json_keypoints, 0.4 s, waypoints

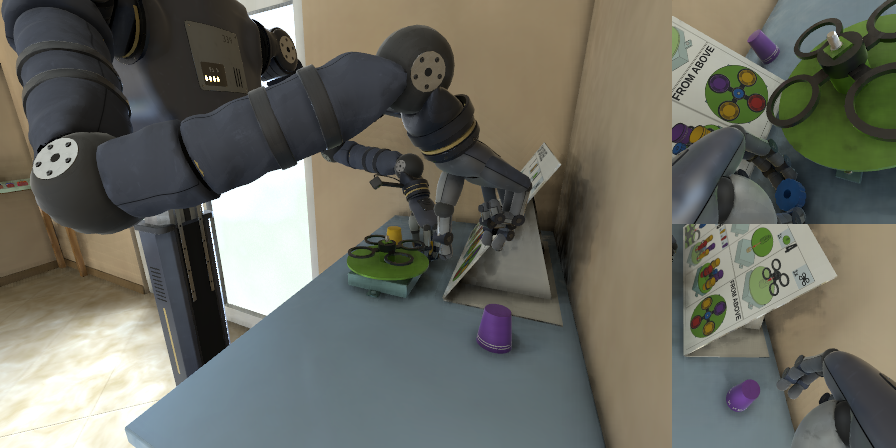R 601 -86 183, 0 1 -100, 64 77 1, 60, tips 15 10 124, 24 84 125, 6 84 125, -10 40 66, -21 39 59. L 470 233 21, 0 0 -100, -71 70 0, 24, tips 15 -27 124, 24 -66 125, 6 -66 125, -10 -40 65, -21 -39 59. Base. Camera 634 -495 336, -46 83 -30, 88 47 -4
{"right": {"points": [600.5, -86.3, 303.2, 575.1, -116.1, 182.9, 626.2, -55.1, 183.4], "thumb": [14.9, 9.7, 124.3], "index": [23.7, 84.5, 125.3], "middle": [6.4, 84.2, 125.2], "ring": [-9.9, 40.1, 66.1], "little": [-21.0, 39.3, 59.3]}, "left": {"points": [469.8, 232.1, 141.3, 454.1, 248.1, 21.4, 485.6, 216.9, 21.3], "thumb": [15.1, -26.7, 124.1], "index": [23.6, -65.8, 125.3], "middle": [6.2, -66.2, 125.2], "ring": [-9.7, -40.3, 65.3], "little": [-21.4, -38.9, 59.1]}, "base": [0.0, 0.0, 0.000]}

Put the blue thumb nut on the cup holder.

{"right": {"points": [600.4, -86.4, 303.1, 574.9, -116.3, 182.9, 626.3, -55.1, 183.4], "thumb": [15.0, 10.0, 124.3], "index": [23.7, 85.1, 125.2], "middle": [6.4, 84.3, 125.2], "ring": [-10.0, 40.0, 65.9], "little": [-21.5, 39.3, 58.6]}, "left": {"points": [470.6, 232.6, 164.2, 460.0, 241.5, 44.2, 479.6, 223.3, 44.1], "thumb": [17.2, -45.5, 118.5], "index": [22.7, -55.7, 122.6], "middle": [6.2, -56.0, 121.5], "ring": [-9.7, -40.2, 60.2], "little": [-19.9, -39.9, 54.0]}}
